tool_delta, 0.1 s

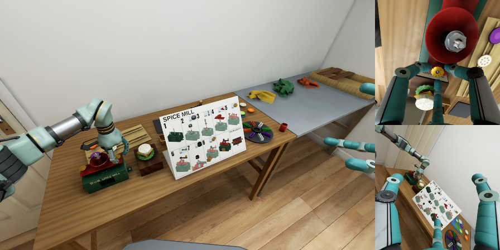R 314 205 230, -86 7 50, 50 -9 86, 142, tips 0 -82 147, 71 41 147, -71 41 147. L -309 548 456, -1 100 -1, -95 -1 30, 38, tips 0 25 146, 21 -12 147, -28 -15 149. Base. Camera 668, 0 63 77, 100 0 0

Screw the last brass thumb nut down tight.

R500501501 L499501501500500504488t500496500i496502500m510505498 B500500500
